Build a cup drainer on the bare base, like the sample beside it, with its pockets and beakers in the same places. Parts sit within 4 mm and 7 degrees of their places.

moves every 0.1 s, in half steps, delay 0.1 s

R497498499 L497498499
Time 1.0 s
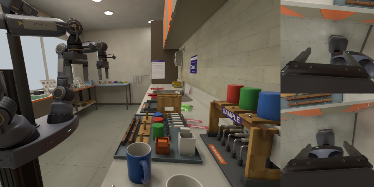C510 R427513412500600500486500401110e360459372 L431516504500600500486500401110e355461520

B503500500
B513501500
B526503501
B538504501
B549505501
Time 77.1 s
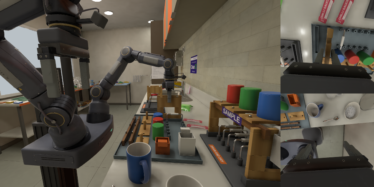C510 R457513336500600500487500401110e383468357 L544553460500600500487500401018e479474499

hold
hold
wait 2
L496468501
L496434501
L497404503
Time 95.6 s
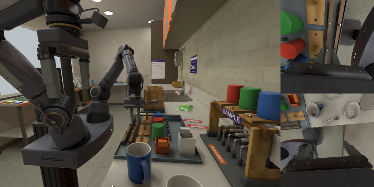C510 R457513336500600500487500401110e383468357 L491571429500600500401500513024e475471493

hold
hold
L499500503
L500500504
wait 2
L497498503
hold
L499502503
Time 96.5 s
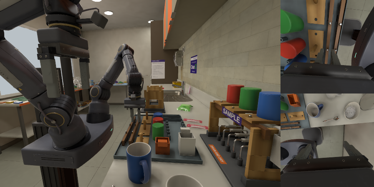C510 R457513336500600500487500401110e383468357 L491571430500600500401500513024e475470494

L498520501
L496538501
L496548501
L496544501499502498500
L497528503
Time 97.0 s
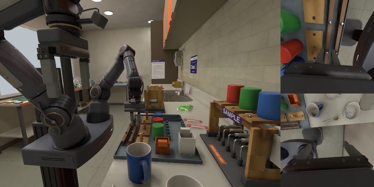C510 R457513336500600500487500401110e383468357 L491579430499600500401499513024e479473490

hold
hold
L498500501500500500476
L498500501
hold
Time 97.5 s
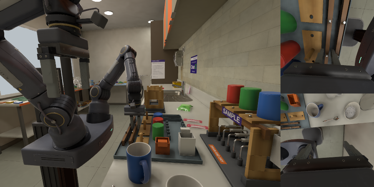C510 R457513336500600500487500401110e383468357 L490582430500600500401500514024e479474489

hold
L499498503
hold
hold
hold
L498470501
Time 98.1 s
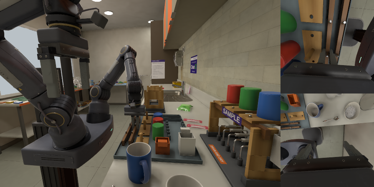C510 R457513336500600500487500401110e383468357 L490582430500600500401500514011e479474489

L498438501
L498406501
L501394508
L511400530
L522414558
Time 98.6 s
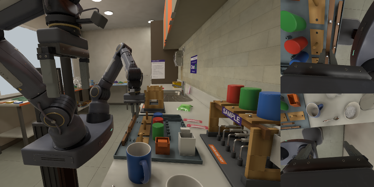C510 R457513336500600500487500401110e383468357 L492560432500600500401500514011e469467498

L532426580
L535432587
L536434589
L538436588
L539440592
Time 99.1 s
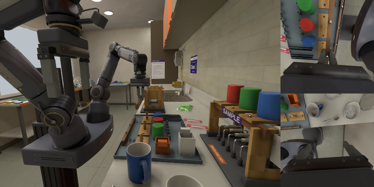C510 R457513336500600500487500401110e383468357 L501542453500600500401500514011e453463512

L540446594
L539456597
L542464600
L543476601
L544486605
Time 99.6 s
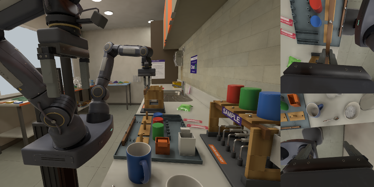C510 R457513336500600500487500401110e383468357 L512531478500600500401500514011e445462517

L544494605
L545496607
L546496604
L547496606
L545498607
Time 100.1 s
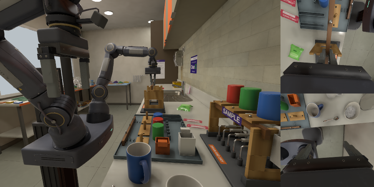C510 R457513336500600500487500401110e383468357 L524530503500600500401500514011e447464519

L544498605
L545496607
L543496603e545530528
L544498605
L541502598
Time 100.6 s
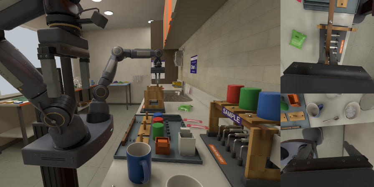C510 R457513336500600500487500401110e383468357 L536530530500600500401500514011e457469524

L529522570
L515540539
L502532512
L498512501
hold
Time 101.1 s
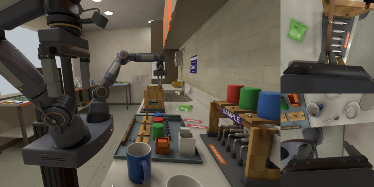C510 R457513337500600500487500401110e383468357 L542536543500600500401500514011e465476528

L497498499500498500500
hold
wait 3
L497496499
L497496497
hold
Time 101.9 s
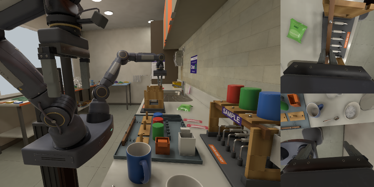C510 R458513337500600500487500401110e383468357 L542536543500600500401500513011e465476528

hold
hold
L501504502
L503508503
L503510503
L498508501
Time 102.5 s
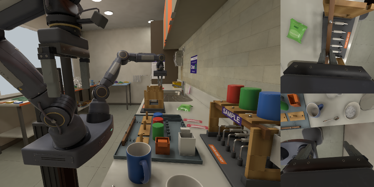C510 R457513337500600500487500401110e383468357 L542537543500600500401500513011e466476528

hold
L491502499
L492502501
L490502502
L492504501
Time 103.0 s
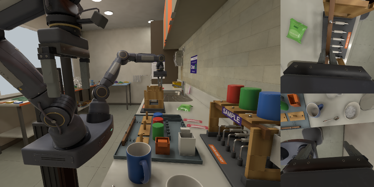C510 R457513336500600500487500401110e383468357 L542538543500600500401500513011e465476529

L494504500
L497504499
L500506500
L500506500
hold
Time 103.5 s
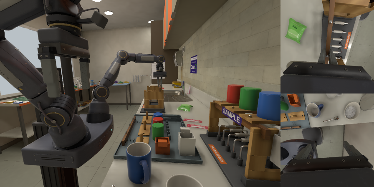C510 R457513336500600500487500401110e383468357 L542540543500600500401500513011e465476529

L497498499
hold
L497498499
L497502499
L497506499
L498506494
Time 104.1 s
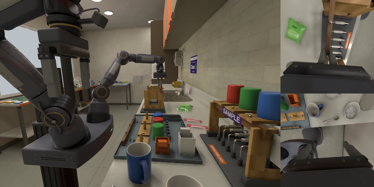C510 R457513337500600500487500401110e383468357 L542541543500600500401500513011e465476529

L496502489
L497502486
L497502486
L498502490
L497500493
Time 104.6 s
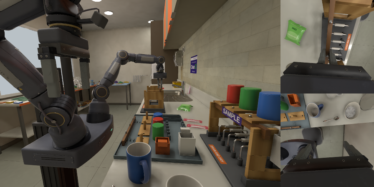C510 R457513337500600500487500401110e383468357 L541542540500600500401500513011e464476528

hold
L497500499
L498504507
L499506515
L499504515
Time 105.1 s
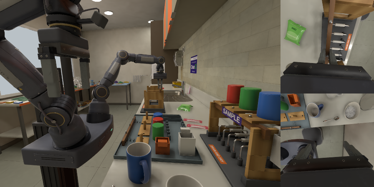C510 R457513336500600500487500401110e383468357 L542543542500600500401500513011e465476529

hold
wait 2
L498500501
L498502501500500500512
L498504501
L497502499
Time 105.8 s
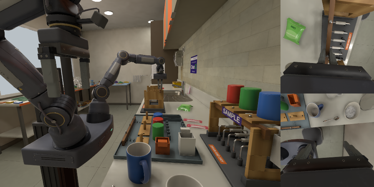C510 R457513336500600500487500401110e383468357 L542543543500600500401500513011e465476529

hold
hold
hold
L498476501
L498456501
L497444499
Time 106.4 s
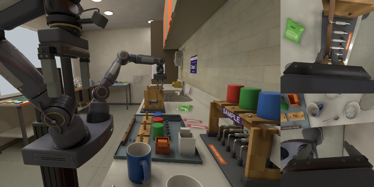C510 R458513337500600500487500401110e383468357 L542541543500600500401500513023e465476528

L496450500
L496466500
hold
hold
hold
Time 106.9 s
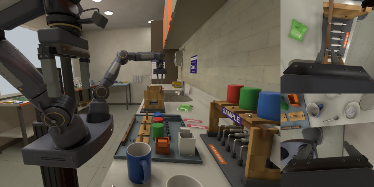C510 R457513337500600500487500401110e383468357 L542533543500600500401500513023e465475528

hold
B500499500
B500490500
B500475500
B500459499
B500451499
B500450499
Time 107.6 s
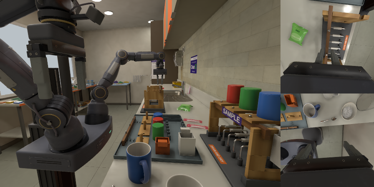C510 R456513325500600500487500401110e381468343 L540533531500600500401500514023e463475513

B499458499
B499473499
hold
hold
hold
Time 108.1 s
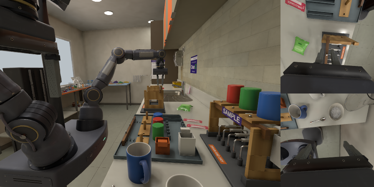C510 R453513309500600500486500401110e379468330 L538532514500600501401500514023e461475501

hold
hold
hold
hold
hold
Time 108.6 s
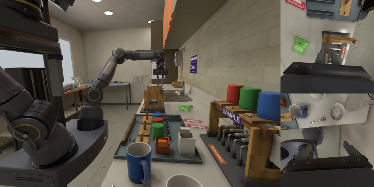C510 R453513310500600500487500401110e379468331 L538533516500600500401500514023e461475501

L482496475
L465494447
L447496422
L440504409
L435514403
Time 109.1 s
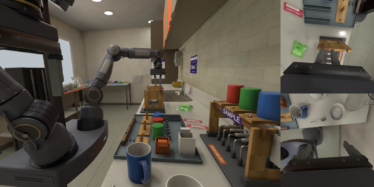C510 R453513310500600500487500401110e379468331 L529533502500600500401500514023e451468497

L436524404
L439534408
L440540409
L440544409
L441546411
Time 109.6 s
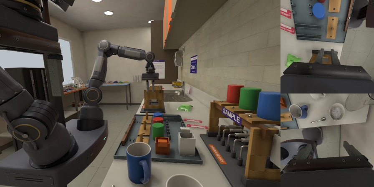C510 R453513310500600500487500401110e379468331 L513542478500600500401500514023e439463493

L442546409
L443544411
L441546411
L441546411
L440546409
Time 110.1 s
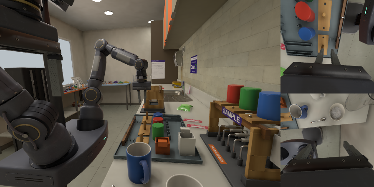C510 R453513310500600500487500401110e379468331 L498555454500600501401500514023e438462491

L443546411
L442548409
L443548412
L456550435
L472550461
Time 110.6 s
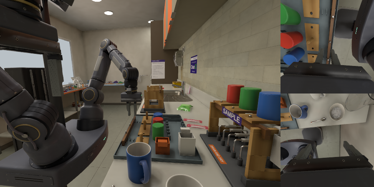C510 R453513310500600500487500401110e379468331 L485566434500600501401500514023e447463488

L487532483
hold
hold
hold
hold
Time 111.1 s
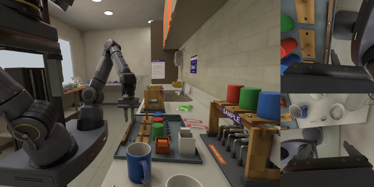C510 R453513310500600500487500401110e379468331 L482571430500600500401500514023e454465485

L501500502
L501500504
hold
hold
hold
L498520501
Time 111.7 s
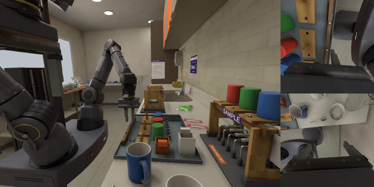C510 R453513310500600500487500401110e379468331 L483572431500600500401500514023e454465485

L498540501
L498550501
L498544501
L498528501e528512496
hold
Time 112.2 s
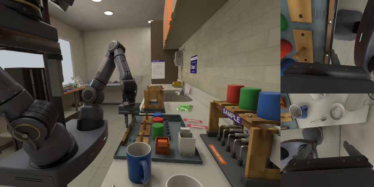C510 R453513310500600500487500401110e379468331 L483582430499600500401499514023e463468482

L499500503
L499500503500498500477
hold
L498498501
hold
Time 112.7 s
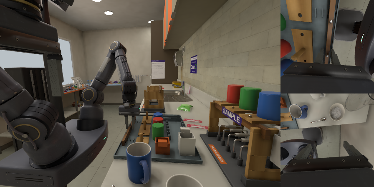C510 R453513310500600500487500401110e379468331 L483582431499600500401499513023e463468482

hold
hold
hold
hold
L498472501
L498442501
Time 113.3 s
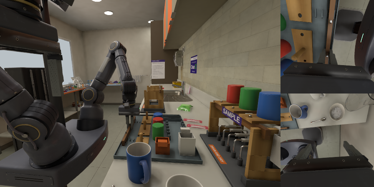C510 R453513310500600500487500401110e379468331 L483580431499600500401499513011e461467483

L499414503
L501400508
L509406535
L517426566
L522438586
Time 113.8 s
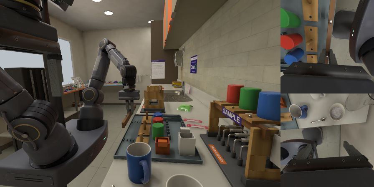C510 R453513310500600500487500401110e379468331 L484560435500600500401500513011e445463488

L525442593
L525444593
L525446593
L527446593
L527446594
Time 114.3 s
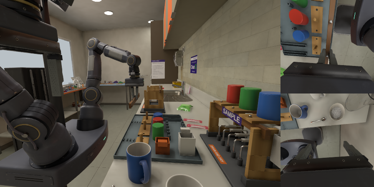C510 R453513310500600500487500401110e379468331 L492543461499600500401500513011e424460490

L526450597
L527454599
L528462601
L528470603
L530480606
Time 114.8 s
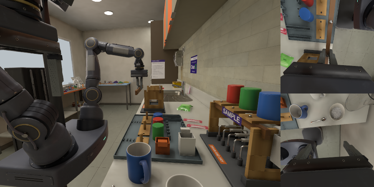C510 R453513310500600500487500401110e379468330 L499533487499600500401499513011e423460489

L530488606
L528492609
L528496607
L530496606
L530498606
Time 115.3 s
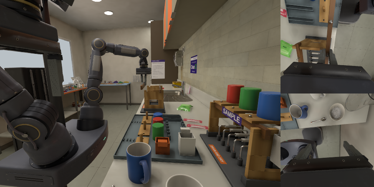C510 R453513310500600500487500401110e379468331 L507531514499600500401499513011e433462493

L530498606
L529498605
L529496605
L528500601
L519522572
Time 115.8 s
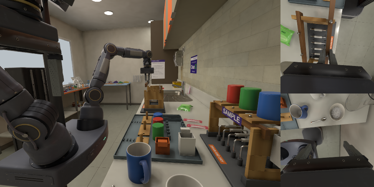C510 R453513310500600500487500401110e379468331 L515530541499600500401499513011e449469501

L508540538
L502532512
hold
hold
L497498497
